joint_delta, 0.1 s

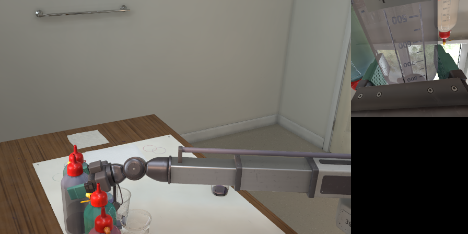R joints 30 190 170 28 -17 151, 872 -447 187, 90 -36 -25, 37 93 0, 82. Torso joints 568. Base. Camera 1128 617 876, -44 -80 -40, -88 47 3

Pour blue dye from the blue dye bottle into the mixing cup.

R500499499518510483496 T528 B500500500
